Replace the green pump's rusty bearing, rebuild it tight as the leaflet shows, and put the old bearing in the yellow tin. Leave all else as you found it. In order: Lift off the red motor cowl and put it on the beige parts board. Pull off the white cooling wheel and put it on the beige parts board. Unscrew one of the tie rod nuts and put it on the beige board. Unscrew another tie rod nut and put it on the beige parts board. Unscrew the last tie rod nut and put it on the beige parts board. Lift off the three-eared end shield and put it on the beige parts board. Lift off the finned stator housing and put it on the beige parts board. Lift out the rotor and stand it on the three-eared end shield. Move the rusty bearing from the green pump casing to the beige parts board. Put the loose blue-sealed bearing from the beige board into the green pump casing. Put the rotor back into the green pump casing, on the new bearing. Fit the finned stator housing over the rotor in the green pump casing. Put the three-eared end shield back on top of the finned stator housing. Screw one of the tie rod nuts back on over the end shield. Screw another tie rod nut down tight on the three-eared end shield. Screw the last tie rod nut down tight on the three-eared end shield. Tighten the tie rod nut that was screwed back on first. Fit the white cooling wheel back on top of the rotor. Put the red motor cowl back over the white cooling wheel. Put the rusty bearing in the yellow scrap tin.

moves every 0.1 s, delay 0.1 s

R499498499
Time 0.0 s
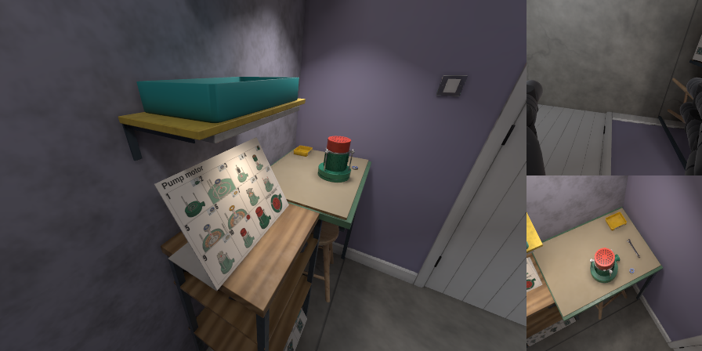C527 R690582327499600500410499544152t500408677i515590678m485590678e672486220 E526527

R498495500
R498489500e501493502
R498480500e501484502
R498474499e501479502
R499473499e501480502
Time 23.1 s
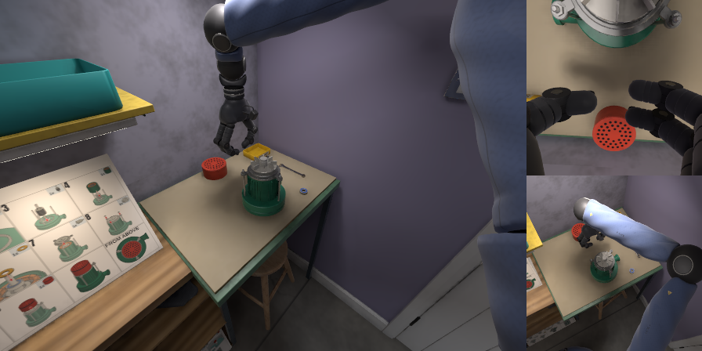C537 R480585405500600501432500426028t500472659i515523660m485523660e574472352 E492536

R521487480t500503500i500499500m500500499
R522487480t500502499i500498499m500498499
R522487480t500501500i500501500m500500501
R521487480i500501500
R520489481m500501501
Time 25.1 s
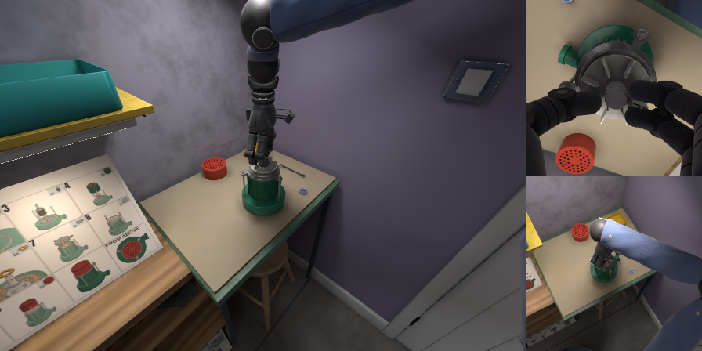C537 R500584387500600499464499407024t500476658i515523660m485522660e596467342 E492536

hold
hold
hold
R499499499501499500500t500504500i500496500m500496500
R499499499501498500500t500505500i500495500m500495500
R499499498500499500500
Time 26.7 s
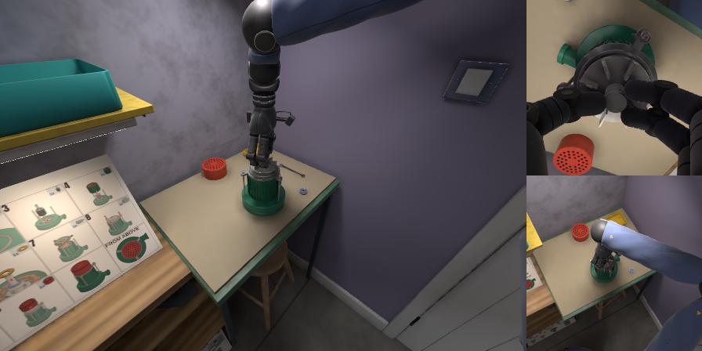C537 R500585387500600500466500406015t500481657i515519660m485518660e596468343 E492536

R500495499
R499493499501500500500
R499491499
R499491498t500509496i500492497m500488494
R499493498
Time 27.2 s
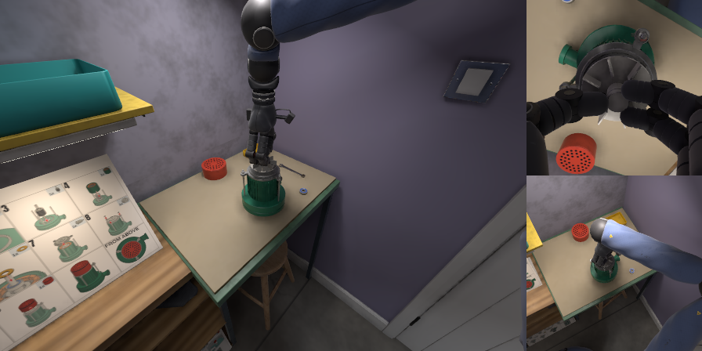C537 R501583387500600500464500407011t500483657i515516659m485517660e596467342 E492536

R499492499
R499491499
R499489499
R500486499500501500500e499494494
R507482503500508500500
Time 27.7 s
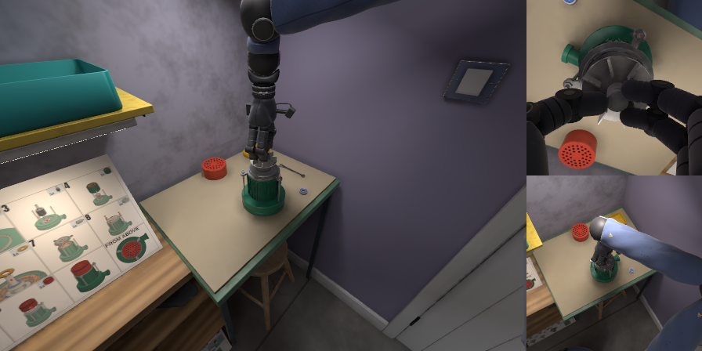C537 R500579387500600500464500407011t500483657i515515659m485517660e597465341 E492536

R516483508500515500500
R530497515500519500500
R541513521500521499500e526516503
R546523523500521499500e528520504
R545524523500520499500e528522504
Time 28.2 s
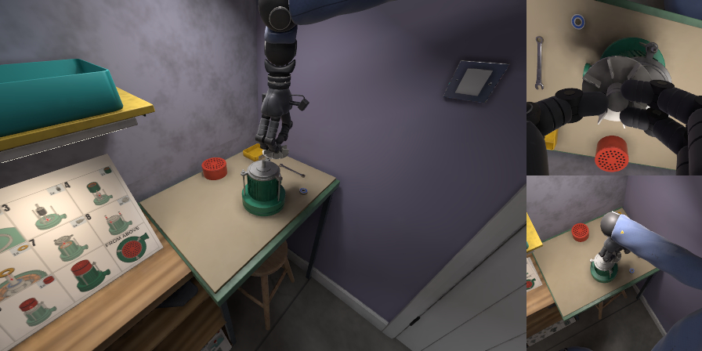C537 R513576394500600500441500420011t500483657i515515659m485517660e605467338 E492536

R545524523501520499500e528523504
R545524523501520499500e527523503
R545525522501520499500e526523502
R545525522501520499500e524523502
R544526522501520499500e523524503
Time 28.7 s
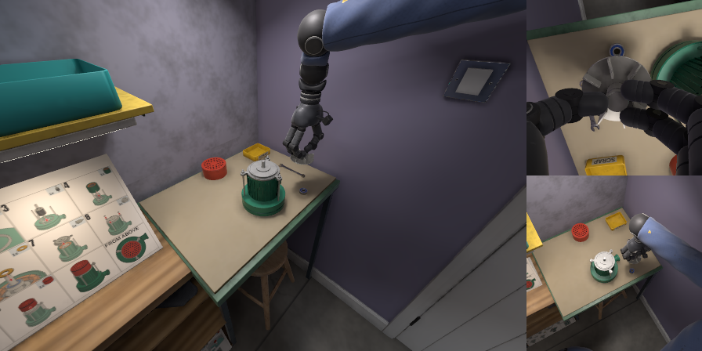C537 R537590407500600499415499447011t500483657i515515659m485517660e620479339 E492536

R541530521501521500500e521526504
R534537516501522500500e518528507
R525543511501521499500e513530510
R512540506501517499500e508527511
R502533501501513500500e504522510
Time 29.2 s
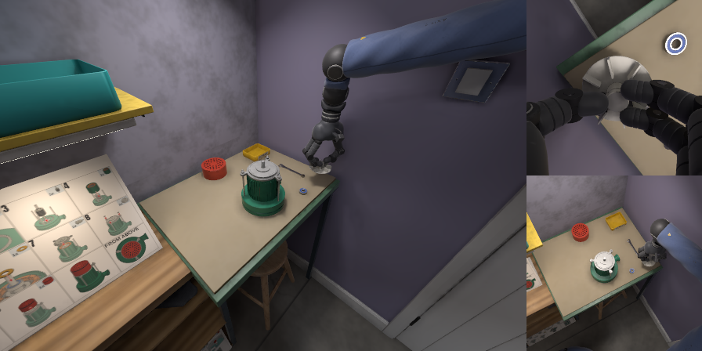C537 R557609417500600499401500484011t500483658i515515659m485517660e629492342 E492536

R498521498501507500500i500493497m500488493
R499513498
R499507498e503512504
R499505499e504514504
R499504499e504515505
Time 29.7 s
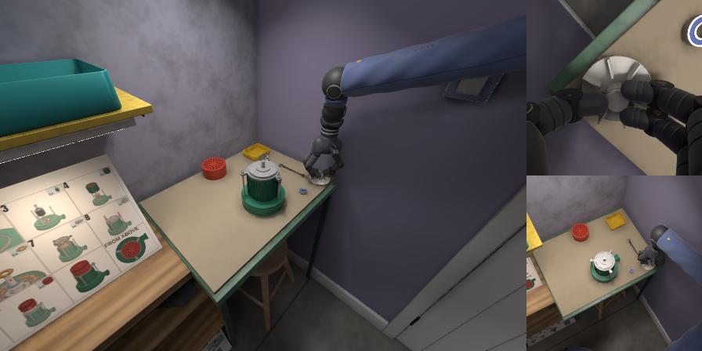C537 R558621418500600500400500496011t500483658i515515660m485517660e631499345 E492536

R499503499e504514504
Re502509503
hold
hold
hold
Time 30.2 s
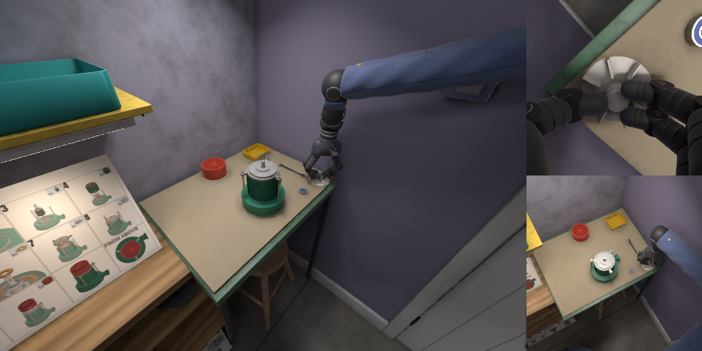C537 R558623418500600500400500496011t500483658i515515660m485517660e633504346 E492536

hold
Rt500507497i500495498m500490494
R499499499t500502499i500498499m500497498
R499500499500499500500t500499500i500501500m500501500
R500501499500498500500t500498500i500502500m500502500
R500501499500499500500t500496500i500504500m500504500
R499501499500501500500t500495500i500505500m500505500
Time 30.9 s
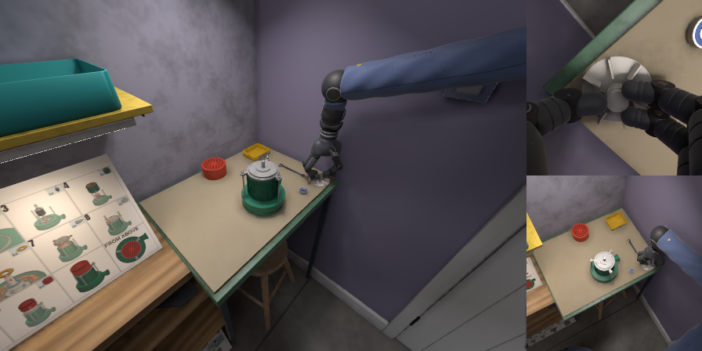C537 R558623418500600500400500494013t500481657i515516659m485518660e633504346 E492536

R499501499500500500500t500495501i500507502m500505500
R499499499t500497501i500508502
R499496499i500505502m500504501
R499493499500501500500i500504502m500503501
R499488499500500500500i500501500m500501500
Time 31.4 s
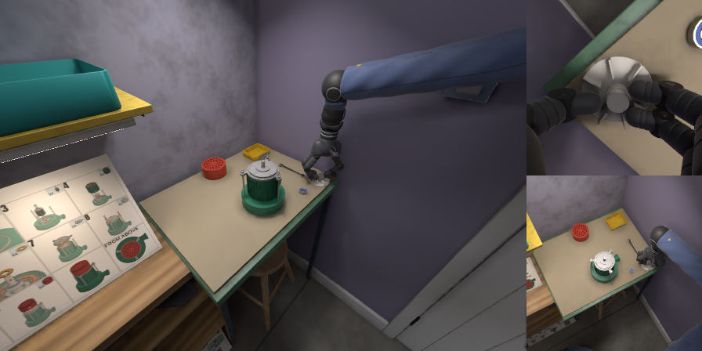C537 R558623418500600500400500495025t500476658i515524660m485523660e633504346 E492536

R499485499500498499500i500499500m500499500
R500489498
Ri500498500
hold
hold
R490488497499509500500t500505500i500495500m500495500
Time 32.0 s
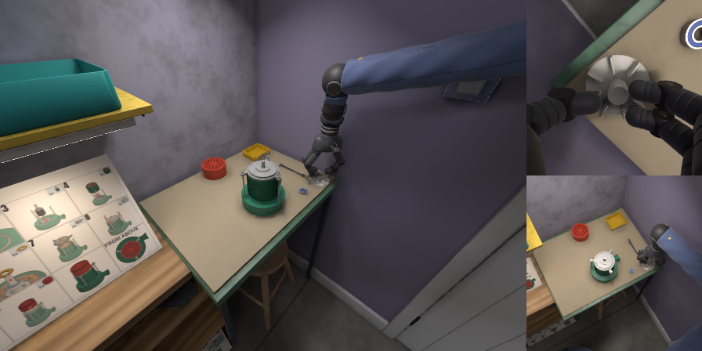C537 R558619418500600500400500493024t500476658i515523660m485523660e633502345 E492536

R478477494498519501500i500495500
R463470491498527500500i500495500m500495500e481490508
R452468487497533499500t500499500i500499500m500499500e471485512
R445467486496536499500t500503498i500496498m500497498e462476511
R444469485495536499500t500499500i500499500m500499500e460475509
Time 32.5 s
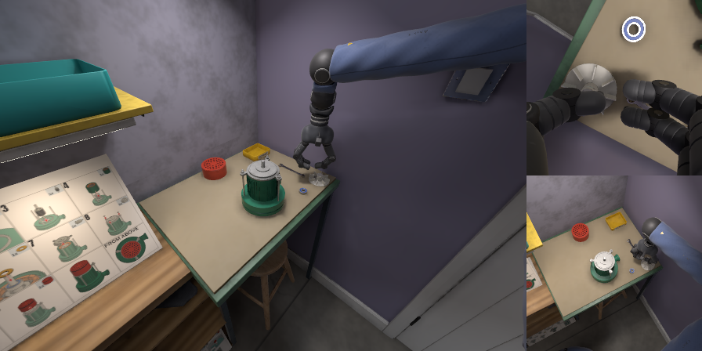C537 R544608414499600497405500531015t500480659i515517660m485518660e625497348 E492536

R445469485495536499500t500504498i500496498m500496498e459473506
R446468485496536499500t500501501i500501501m500500501e462479506
R448470486496534498500t500502500i500499500m500499500e463481505
R453476487496532498500t500499501i500502501m500501501e464483504
R466487491496526498500e475493506
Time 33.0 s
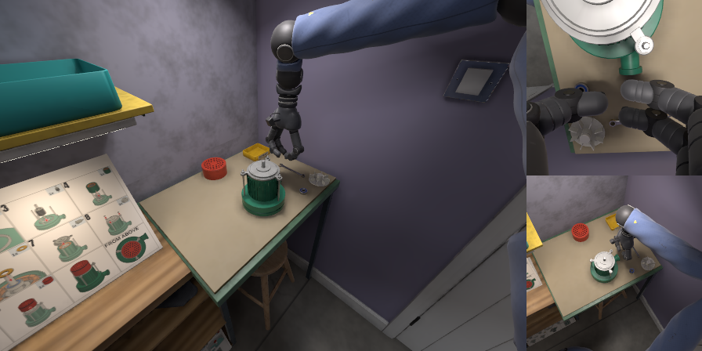C537 R516592406498599490444507583011t500482658i515515660m485516659e603483351 E492536

R481497494497518499500
R492501497499509500500
hold
R499499499500500500500
hold
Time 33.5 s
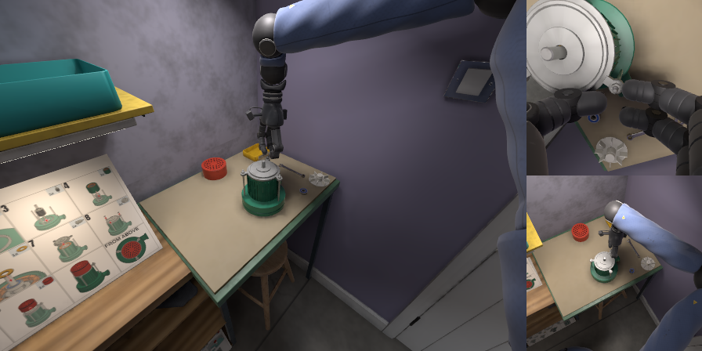C537 R506590404497599487470512595012t500481658i515517660m485516660e596481353 E492536

R499499499500501500500
R500500498500508499500
R500502498499515498500
R499504498499519497500
R499504498500519497500e502508504
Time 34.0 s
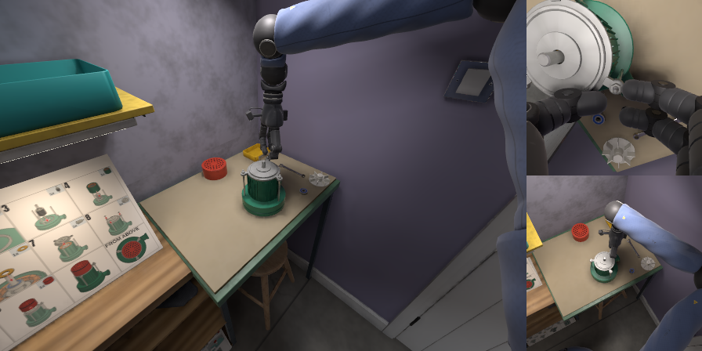C537 R506590404497599486481513597012t500481658i515517660m485516660e597483354 E492536

R500504497500512498500e502505502
R500502498
hold
hold
hold
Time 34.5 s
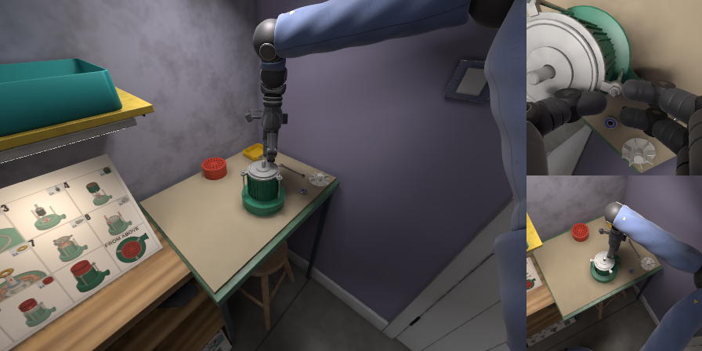C537 R506592403497599486499514599012t500481658i515517660m485516660e598485355 E492536

R499499499500498501500t500505500i500495500m500496500
hold
R499498499500500500500t500505500i500495500m500495500
R499498498t500504500i500500499m500495500
Rt500499500i500501499m500495500
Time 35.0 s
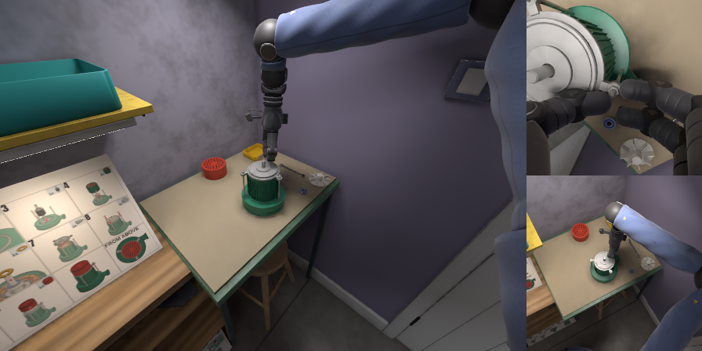C537 R506592403497599486498514599005t500486659i515514661m485512660e598485355 E492536

R499499498501499500500m500495500
R499499499501500500500t500501499i500496499m500500499
R499499499500501500500t500505497i500493497m500499498
Rt500508496i500491496m500497497
R499499499500495500500t500508496i500491496
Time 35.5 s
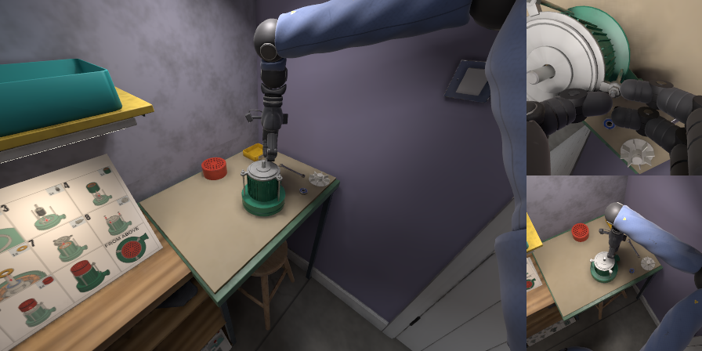C537 R506592403497599486498514599002t500487658i515515660m485508658e598485355 E492536

R499499500501478503500i500491496
R499499502501460505500t500508495i500490495m500498499e493491497
R498499503501452506500i500489495
R497499502502451507500m500498499e490488496
R496498500502451507500t500507497m500498500
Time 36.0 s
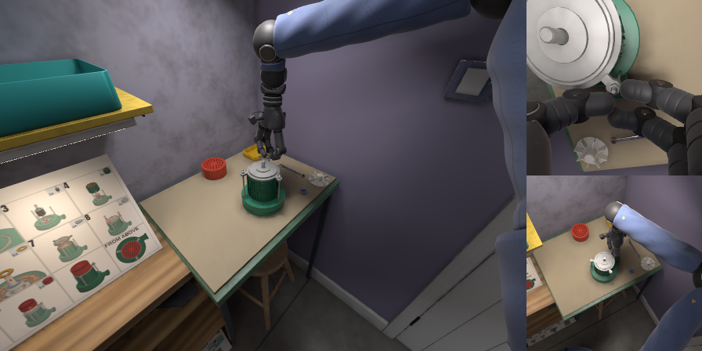C537 R506593405497599486443510582000t500490657i515514660m485504657e595482353 E492536

R496498498502450507500t500504498i500491496e489488495
R496499498501450507500t500502499i500493497m500499500e488488495
R496499497501451506500t500503499m500498500e488488495
R497499497502450506500t500504498i500491496m500497499e488488495
R497498496502449507500
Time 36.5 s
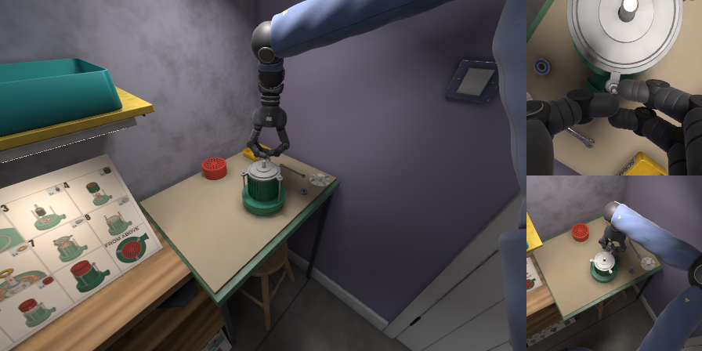C537 R504592406497599486400497504000t500493656i515512660m485505657e590474350 E492536

R498499496502448507500t500504498i500490496m500496499e488487493
R498499496502448507500e487485491
R499498495502449507500e487485491
R500499496501449507500t500505497i500490495m500495498e488486491
R501499497501461505500i500490495
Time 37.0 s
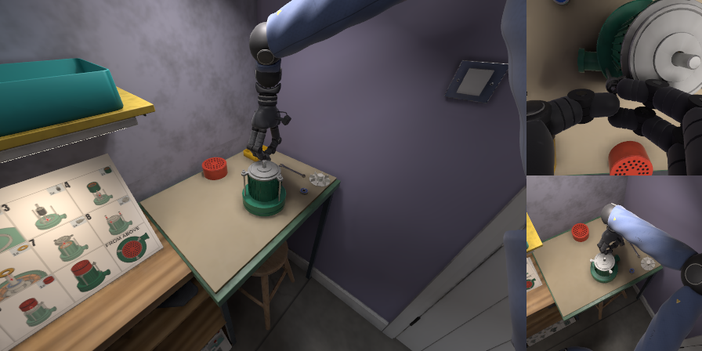C537 R502592405497599486441487420000t500494656i515512661m485505658e583466345 E492536

R503499498501482503500
hold
hold
R503499499501479502500
R502499497501457505500e487488492
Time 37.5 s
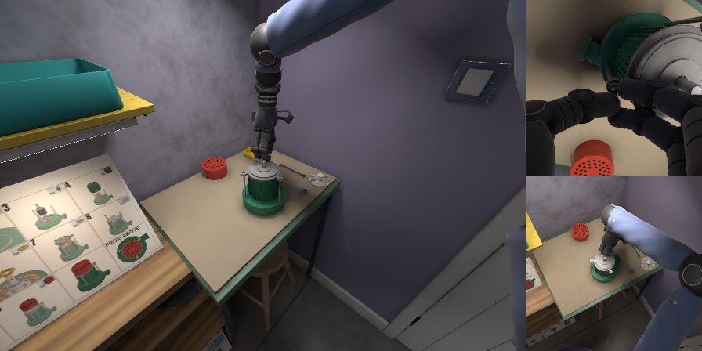C537 R502592404496599486467486407000t500494657i515512661m485504658e581462343 E492536

R503499496501449507500
R503499497502449507500e486486489
R504499498502450507500
R504499499502451507500e493493494
R504499500501452507500e500499498
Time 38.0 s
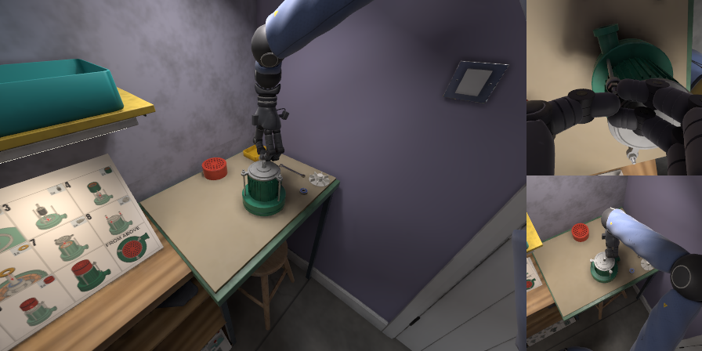C536 R502592402497599486557490419000t500494657i515512661m485504658e574455337 E492536

R504499501502453507500e503501500
R504499501502453507500e503501501
R503499502502453506500e503502502
R502500503502452506500e503503503
R502500503502452507500e503503503
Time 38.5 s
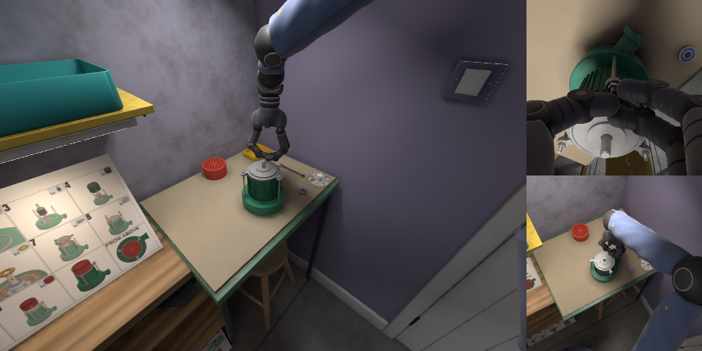C536 R504592401497599487600502493000t500493657i515512661m485504658e574453336 E492536

R501500503501453506500e503504503
R500500503501453506500e502505504
R499500503501455506500e502504504
R498499502501472504500
R497499501500490501500t500503499i500492497m500498500
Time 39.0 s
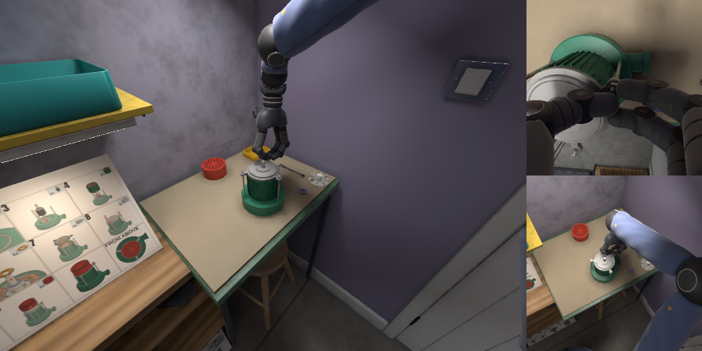C536 R506592402497599487571511569000t500493657i515511661m485504658e576454335 E492536

Rt500501500i500494498m500500501
hold
R499499499500500500500
hold
hold
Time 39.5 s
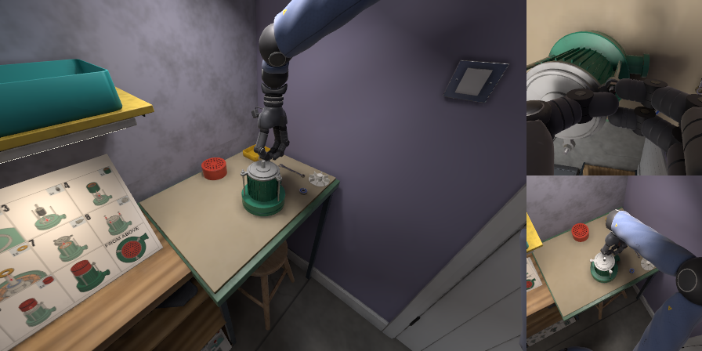C537 R506592402497599487568512572000t500493657i515510661m485505659e577453335 E492536

hold
R499498499500500500500
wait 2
R499499498
R499499499
hold
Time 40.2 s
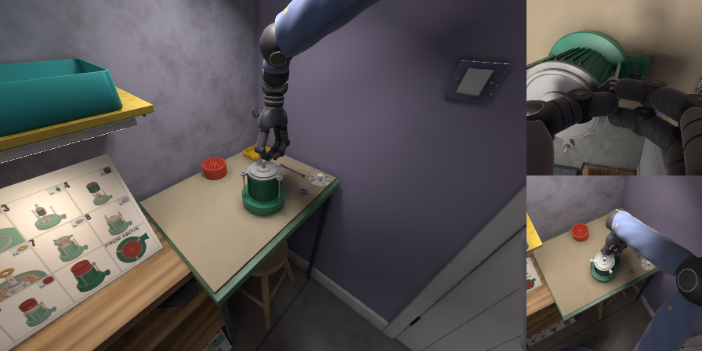C537 R507592402497599487568512572000t500492658i515510662m485505659e577453334 E492536

hold
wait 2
R497499499500499500500t500500499i500497497m500501500e500505505
R495499499500498500500t500496501i500501498m500505501e501507507
R495500499500500499500t500491501i500505498m500510501e503509509
R495499500500502499500t500490502i500506499m500511501e505509509
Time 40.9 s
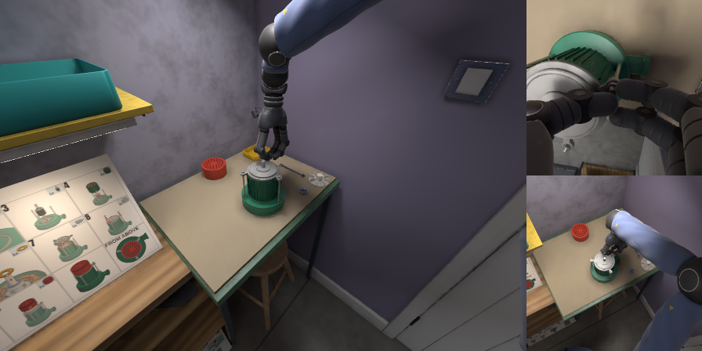C537 R506592402497599487567512573000t500492657i515511661m485507659e577454335 E492536

R496496500t500490501i500506499e506508507
R498494500500504499500e510509507
R499494499500519497500t500498500i500501500e523524517
R500496499499536495500t500501500e533540527
R501498500498546494500e527537525
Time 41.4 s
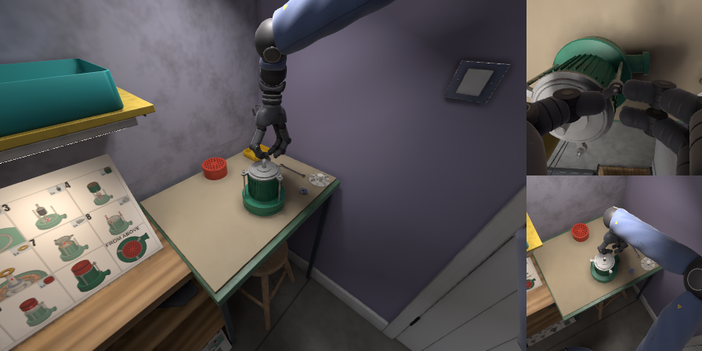C537 R505590402497599488581510557014t500481658i515517660m485517660e584460340 E492536

R500497501498549494500
R498496500499551493500
R498496499499551492500
R499496499498548493500e503513508
R499497500498545494500e503512507
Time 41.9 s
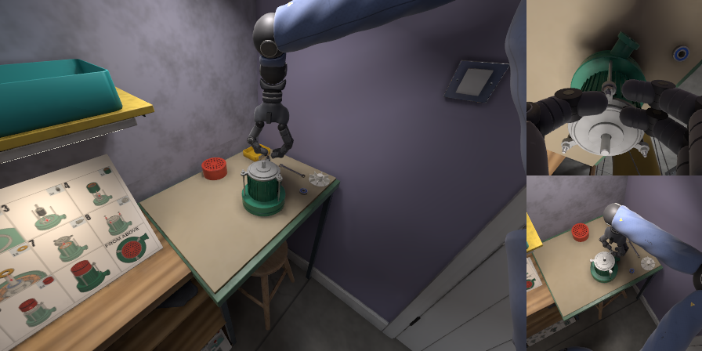C537 R506589403497599487595499469012t500482658i515517660m485517660e594473348 E492536

R500498500499544494500e502508505
R499497500499546494500e501506505
R499497500499549493500
R500497500498550493500
R500498500498549494500e504514507
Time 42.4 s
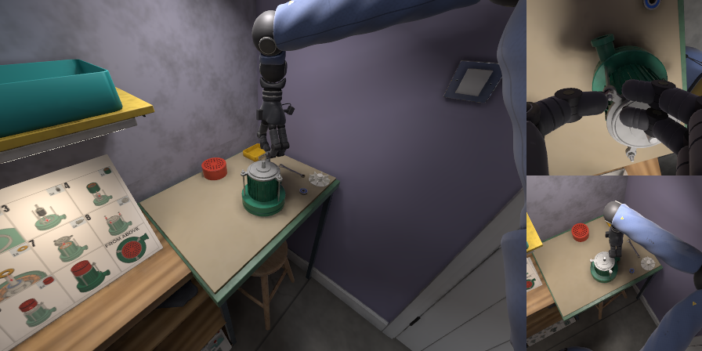C537 R506588403497599487536489407012t500482658i515517660m485517660e595478351 E492536

R499497500499549494500
R499498499499548493500
R499498499498548493500e502512508
R499499500498548493500
R499499500499549493500
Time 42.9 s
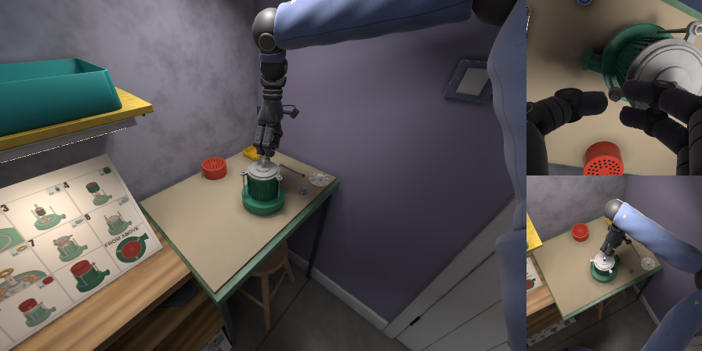C537 R506587404497599487448487416012t500482658i515517660m485517660e598484354 E492536

R499499500499549493500e503513506
R500499499499549494500
R499499499499547494500e498499500
R499500499498544494500e496495499
R498499498498543494500
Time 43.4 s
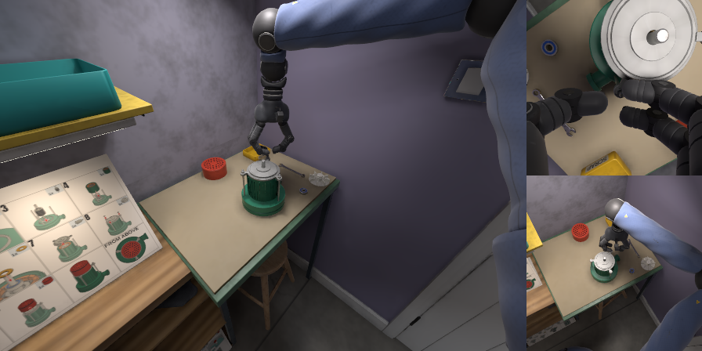C537 R506588404497599487401496489012t500482658i515517660m485517660e599488356 E492536

R499502499499543494500e502511506
R500502500499543494500e501505502
R500501499499544494500e498497499
R499500498499545494500e499500500
R498500498499541494500e500502501
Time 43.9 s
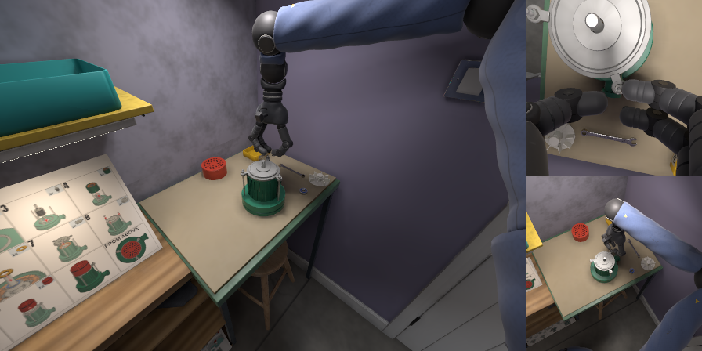C537 R506589404497599486424507565012t500482658i515517660m485517660e599488356 E492536

R499501499499531496500e497494497
R499499499500519498500e495487494
R500498498500509499500
hold
hold
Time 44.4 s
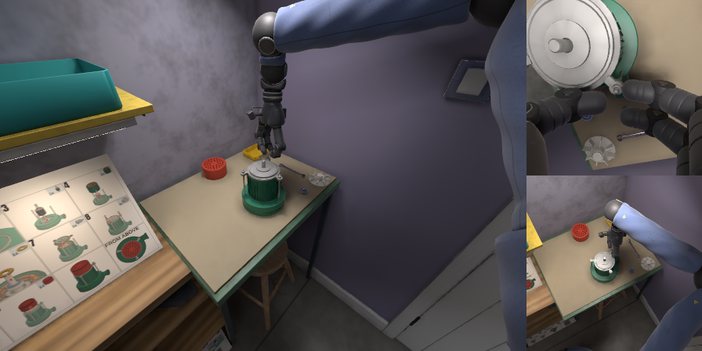C537 R506589404497599486457511590012t500482658i515517660m485517660e598484355 E492536

hold
R499500499500509499500e495492497
R499501498500518497500e495491496
R500503497500523496500
R500505497499524497500e504510505
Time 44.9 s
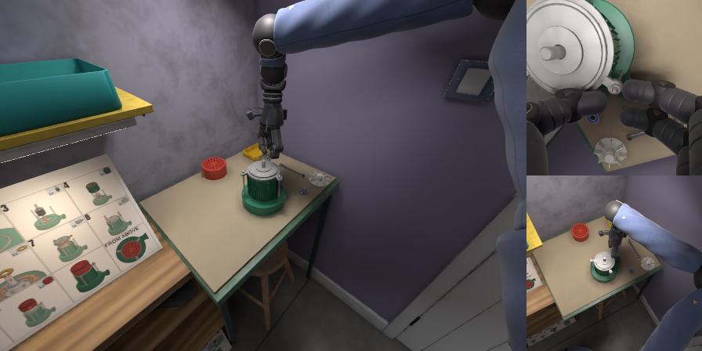C537 R506590404497599487473512596012t500482658i515517660m485517660e597482353 E492536

R500505498499517498500
R499503499
hold
hold
hold
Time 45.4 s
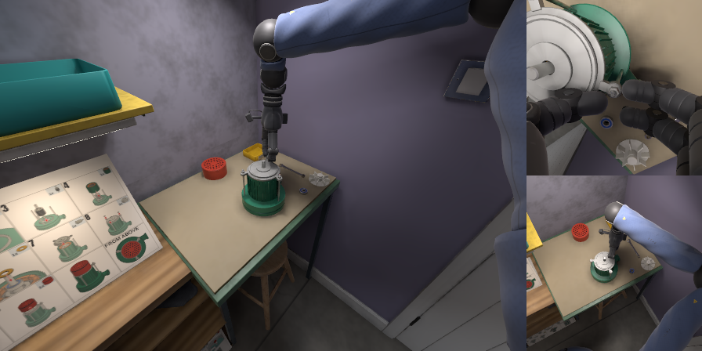C537 R506592404497599486493514599012t500482658i515517660m485517660e597485354 E492536

hold
R500499499501498500500t500504500i500496500m500496500
Rt500505500i500495500m500495500
R499498499500500500500m500495500
Rt500504500i500500501m500495500
Rt500499500i500501500m500495500
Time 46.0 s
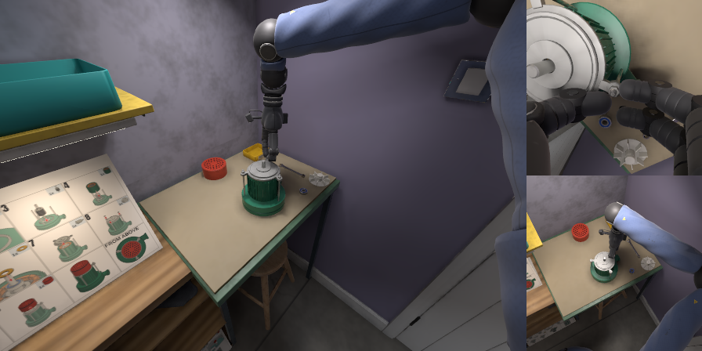C537 R506592404497599486492513599004t500486658i515513660m485513660e597484354 E492536

R499499499500499500500t500499500i500499500m500498500
R499499499500500500500t500501499i500498499m500500499
R499499498500501500500t500505497i500495498m500498498
R499499498500500500500t500504498i500497499m500499499
R499499499501495501500i500497499e498497499
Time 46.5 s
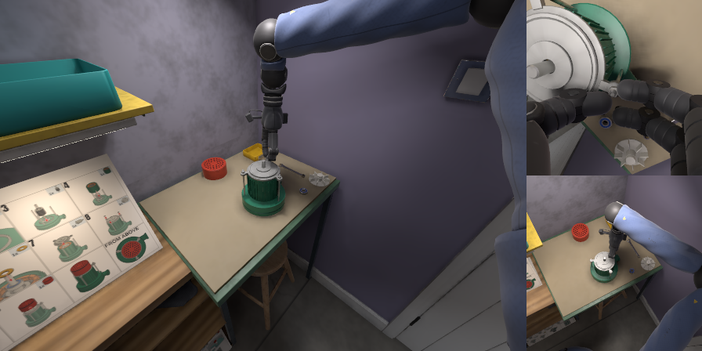C537 R506592403497599486492514599001t500487658i515511659m485509659e598485354 E492536

R499499501501479503500m500499500e493488495
R499498502501462505500t500504498i500496499
R498498502502453506500m500498499e490487495
R497499502502450507500t500505497i500495498m500498499
R497499501502450507500t500506497i500494497m500497499e490488495
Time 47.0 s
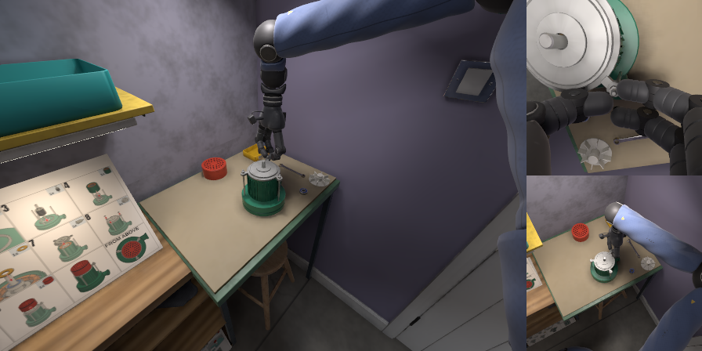C537 R506592405497599486446510584000t500487658i515511660m485507659e594479352 E492536

R497499501502450506500t500506497i500493497
R496498500502450506500t500506497i500492496m500498499e488487494
R496498499502450506500t500507497i500491496e488487493
R496499499502450507500t500507496i500490495m500498499e488487493
R496498498502449507500e488486492
